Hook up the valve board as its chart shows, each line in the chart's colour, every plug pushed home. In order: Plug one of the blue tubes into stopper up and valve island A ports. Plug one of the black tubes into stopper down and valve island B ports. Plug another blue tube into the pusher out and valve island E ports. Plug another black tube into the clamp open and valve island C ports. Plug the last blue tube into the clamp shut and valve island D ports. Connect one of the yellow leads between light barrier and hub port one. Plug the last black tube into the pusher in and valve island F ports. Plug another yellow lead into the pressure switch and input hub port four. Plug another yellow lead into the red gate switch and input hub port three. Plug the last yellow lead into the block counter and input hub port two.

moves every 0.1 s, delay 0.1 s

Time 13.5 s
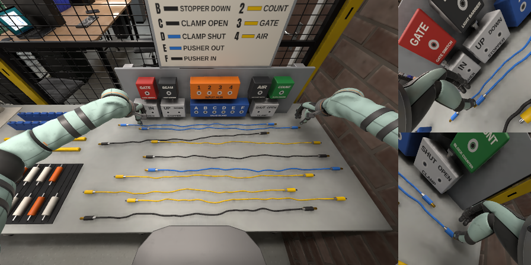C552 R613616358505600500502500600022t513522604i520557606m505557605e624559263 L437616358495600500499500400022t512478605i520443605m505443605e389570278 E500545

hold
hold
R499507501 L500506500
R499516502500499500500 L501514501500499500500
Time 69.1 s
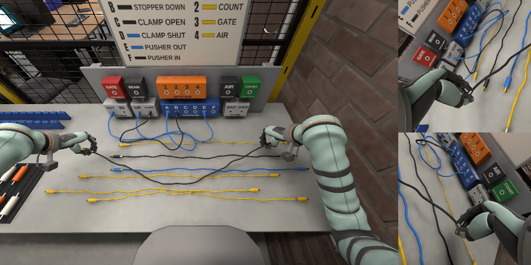C552 R561610320504600502457500590006t513530604i521547606m505549605e595609245 L403609314495600501459499409006t512469605i521452605m505450605e369576223 E500545

hold
hold
hold
L501499501
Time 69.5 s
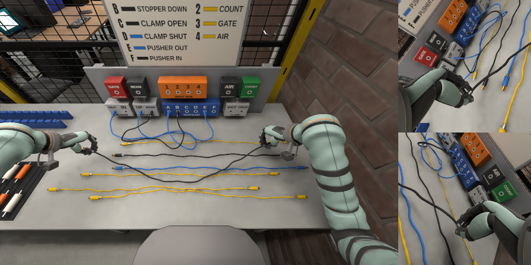C552 R562609322505600502457500590006t513530604i521547606m505549605e596609248 L404609316495600502459500409006t512469605i521452605m505450605e370576227 E500545

hold
hold
R499490503500498500500 L505490503500503500500
R497484510499494499500 L511484511500506500500
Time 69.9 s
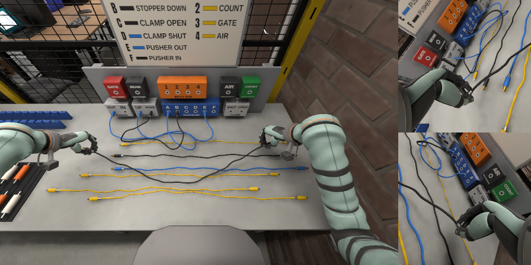C552 R561609321505600502457500590006t513530604i521547606m505549605e596609247 L403609315495600502459500409006t512469605i521452605m505450605e370576226 E500545

R496487518499491499500 L519487522500510500500
R496492524499488499500 L527492529500514500500
R496497527499486498500e492491526 L533495532500516500500e513510546
R496499527499485498500e488492526 L538498532501518500500
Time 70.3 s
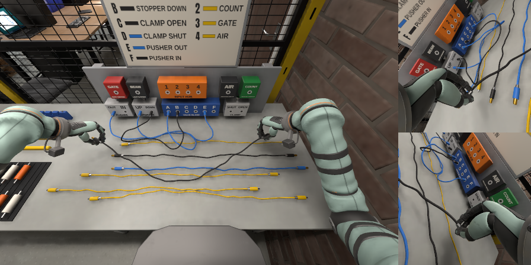C552 R560605329506600501446502584006t513530604i521547606m505549605e597604258 L411605324495600502446499416006t512469605i521452605m505450605e371574239 E500545

R494499524499485498500 L542499529501519499500
R494499521499485498500 L544499525501518499500
R494499518500484498500 L547499522501518500500
R494499515500484498500 L549499519501518500500
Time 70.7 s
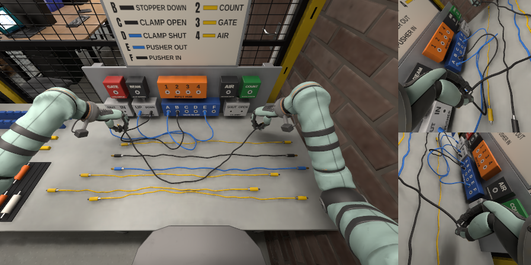C552 R557605340509600500428507569006t513530604i521547606m505549605e593599269 L429605337496600503425499434006t512469605i521452605m505450605e380579259 E500545

R493499513499485498500 L551499517501518499500
R492500511499485498500 L551500515501518499500e537507535
R492502510499485498500 L551502513501518500500e540506532
R492503509499485498500 L552504511501518500500e541503530
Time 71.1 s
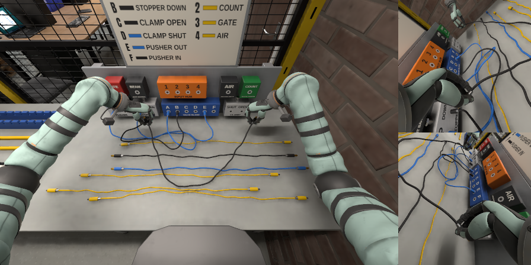C552 R554606347512599501414510549006t513530604i521547606m505549605e590594276 L451605345498600504410500457006t512469605i521452605m505450605e394581275 E500545

R492506508499485498500 L551507510500518500500e542502527
R493510508499486498500 L549510510500517499500
R494512511499488499500 L542512511501514499500
R495513513500490499500 L533513512501512500500
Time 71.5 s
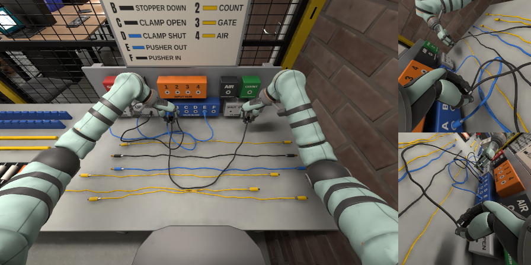C552 R551609351515599502405514528006t513530604i521547606m505549605e584591282 L473609351499600504401500484006t512469605i521452605m505450605e412581288 E500545

R496512514500493499500 L521513514501508500500
R497509514500497499500 L511510514501504499500
R498504508 L504505508
hold
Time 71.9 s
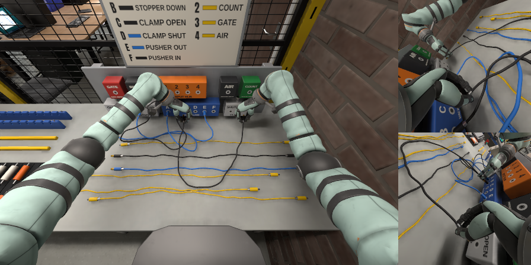C552 R549615358516599502403515517006t513530604i521547606m505549605e578587287 L483615357500600505400500497006t512469605i521452605m505450605e426580293 E500545

hold
hold
hold
hold
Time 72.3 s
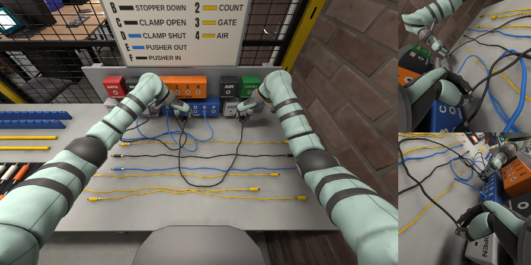C552 R549616358516599502403515517006t513530604i521547606m505549605e578587287 L484616358501600505400501497006t512469605i521452605m505450605e427580293 E500545

hold
R499497499 L499499499
hold
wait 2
R501499501501495500500 L501499501501500501500
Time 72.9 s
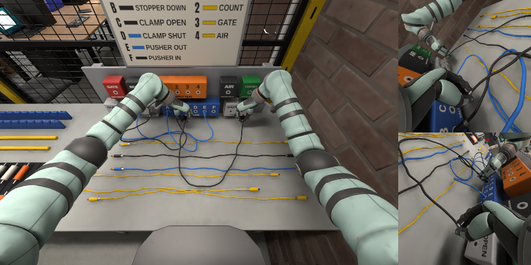C552 R549616359516599502403515517006t513530604i521547606m505549605e578587287 L483616358500600505400501497006t512469605i521452605m505450605e427580293 E500545

R502500502501491500500 L502499503502501501500
R503500502501490500500 L503500504502502500500
R503499503501490499500 L503500504502502500500
R502499503501490499500 L503499504502501500500
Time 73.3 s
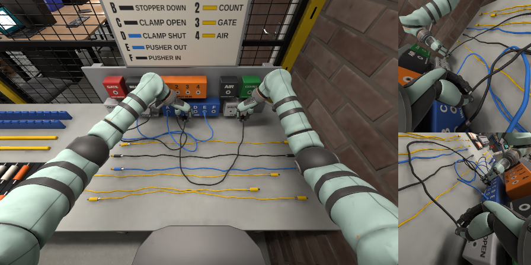C552 R550616360515599505401515507006t513530604i521547606m505549605e577585289 L484616360500600507400500498006t512469605i521452605m505450605e429579294 E500545

R501499502501491500500 L502499504502501500500
R500498503501495500500 L501499504
R500498505 L500499505
R500498505 L500498506
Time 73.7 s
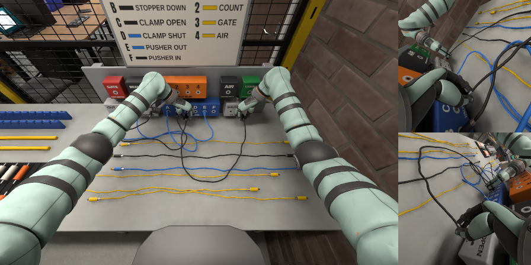C552 R550616362515599508401515495006t513530604i521547606m505549605e575581291 L485617362500600509400500500006t512469605i521452605m505450605e431578295 E500545

R500498505 L500498506
R500498506503499500500 L499498505503500501500
R501499505506499500500 L498498505506500501500
R501499505507500500500 L498499506507500500500
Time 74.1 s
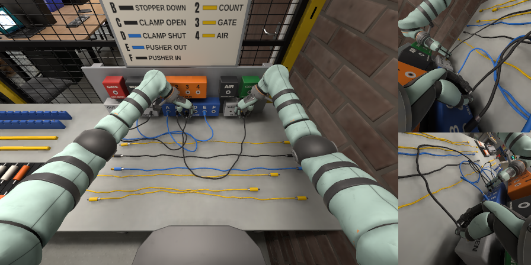C552 R551617365515598510401516494006t513530604i521547606m505549605e574578293 L485617365499599511400499500006t512469605i521452605m505450605e434575296 E500545

R501499506506500500500 L498499506507500500500
R501499507506499500500 L498499507507500500500
R502500508506499500500 L497500508506499500500
R502501508504500500500 L497501508504499500500
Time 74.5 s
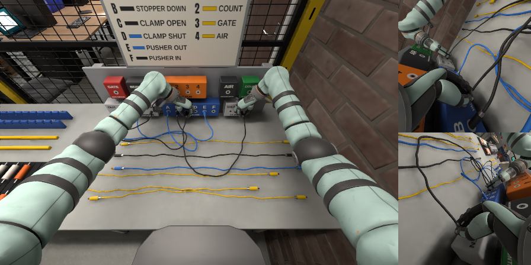C552 R551617369515597519401516495006t514530604i521548606m505549605e574580294 L485617369499598521400499501005t514469605i521451605m505450605e433577297 E500545

R503501506502500500500 L497502506
R502500504 L498500505
R501499505
L499499505
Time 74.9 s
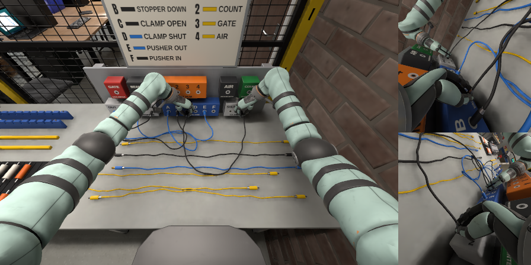C551 R551617370514596523401516494006t515531604i522549606m505550606e575580294 L485617370499597524400499500005t514468604i522451605m505449605e433577298 E500545

R501499504
hold
hold
Re495499501
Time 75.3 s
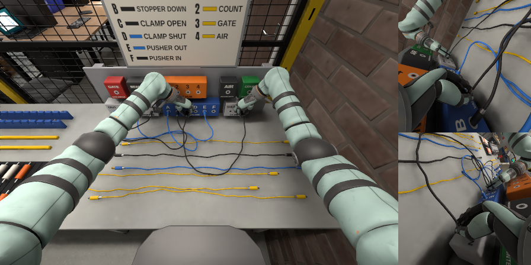C552 R551617370514596523401516494006t515531604i522549606m505550606e575580294 L485617370499597524400499500005t514468604i522450605m505449605e433577298 E500545

hold
Re494500501
hold
hold
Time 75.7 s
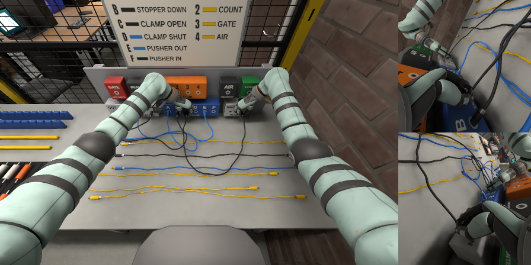C551 R551617370514596523401516494006t515532604i522549606m505550606e573581294 L485617370499597524400499500005t515468604i522450605m505449605e433577298 E500545

hold
R502490500500501500500t499515494i496489496m499490496 L498490501t500483493i497510497m500510496
R502481495500503500500t498505498i498496498m500497498 L497481496500497499500t499494497i498503499m500504498
R505478486501508501500t498493500i499504499m500504499 L493478486500492499500t499508500i498496499m501496499
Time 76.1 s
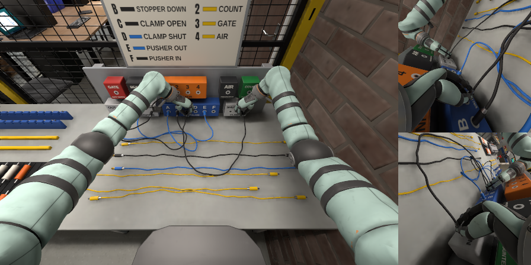C552 R551615369514596522401516495000t514538602i520547605m505547605e573581293 L484614369499597524400499500000t514460602i521454605m505454604e432577296 E500545

R509481474500512502500t499483503i500511500m501512501 L489481474499488499500t499519503i500489501m501489502
R512487469500515503500i500510501 L484487469499485498500
R515495471500518503500m500505501 L480495471498484498500m500495501
R517501475499518503500 L478501474497483498500
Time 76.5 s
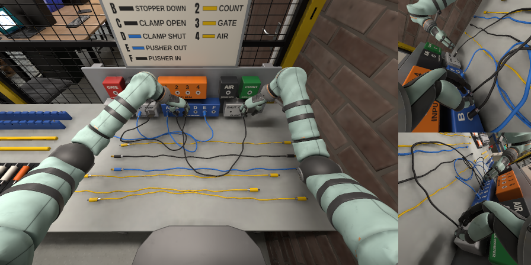C552 R556609358516597521402513515019t513524604i520555605m506556605e580590284 L479608359497597523402501480019t512476604i520444605m506445605e418582290 E500545

R519503478499518503500 L476504477497483498500
R520503479499518503500e512518477 L475504478498483498500
R520503477499518503500e510517476 L474502477498483498500
R521502476499518503500 L472501476498483498500
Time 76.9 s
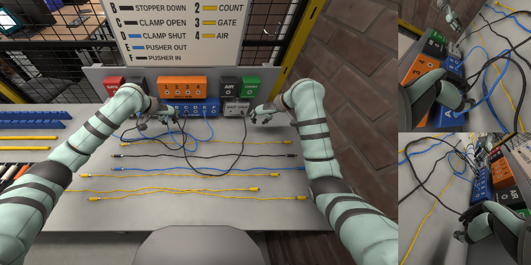C552 R564610348516597515409509541021t513523604i520556606m505557605e587598273 L468610348494598518411503455022t513478604i520443606m505443605e405586280 E500545

R522500476499518503500 L472501475498483499500
R522501476499518503500 L472501475498483499500e479505474
R522501476500517503500 L472500477498483498500
R521500477500517503500 L472501477498482499500
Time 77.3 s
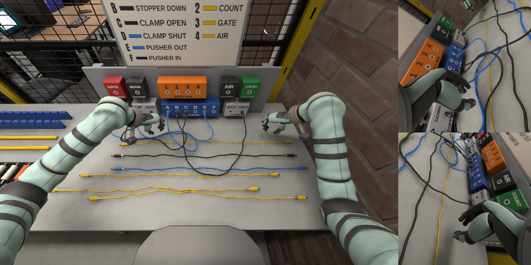C552 R574611338515598511424505565021t513522604i520556606m505556605e593604261 L455611338493599514426504433022t513478604i520443606m505443605e394589268 E500545

R521500477499518503500e505509476 L472501477498482499500
R521500476499518503500e504508476 L472500477497483499500
R521500476499517503500e504507476 L473500477497483499500
R520500477499517503500 L474500477498483499500
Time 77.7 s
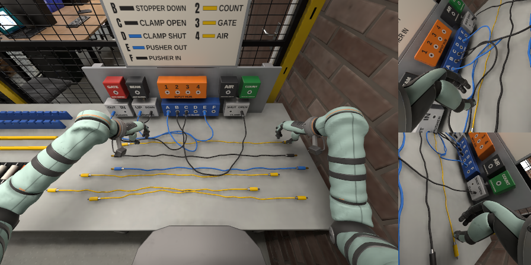C552 R583612328512599506444502583021t513522604i520556606m505556605e596608249 L443611328492599509447503415022t513478604i520443606m505443605e385589256 E500545

R519501478499518502500 L475500477498483498500
R519501479499518502500 L476500478498483499500
R518500479500518503500 L477501479498483499500e492499476
R517501479500518503500 L479502479498483499500
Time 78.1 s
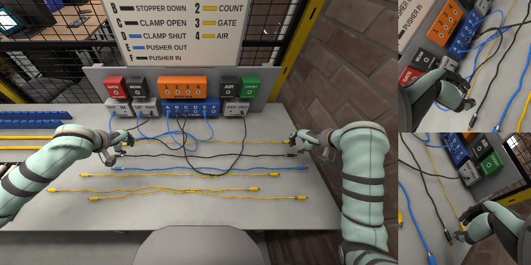C552 R592612318509600503469500595021t513522604i520556606m505556605e597611239 L432612318493600504471502404022t513478604i520443606m505443605e378586244 E500545

R515503480499517502500e494506481 L480503480498483499500
R513506483499515502500e492506484 L483505483498485499500
R510508486499512502500e492506486 L487508487499489499500
R506505492 L494506492499494500500
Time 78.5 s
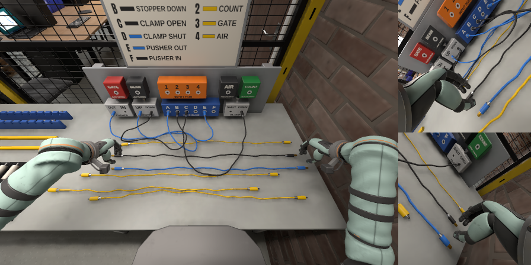C552 R598615310505600500493500600021t513522604i520556606m505556605e595613230 L424615311495600500494500400022t513478604i520443606m505443605e376586234 E500545

R501501498500502500500
L500499500
R500499499
R500500498 L500500499
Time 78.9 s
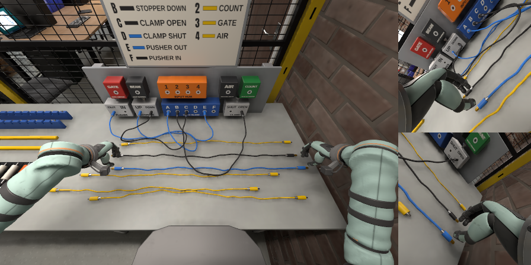C552 R599616309505600500497500600021t513522604i520556606m505556605e594614228 L423616309495600499498499400022t513478604i520443606m505443605e376587232 E500545

R499507498 L501507497501499500500
R498515498500501499500 L501515495
R498519497500502499500 L501520495500499500500
R498520497 L501521496500499500500
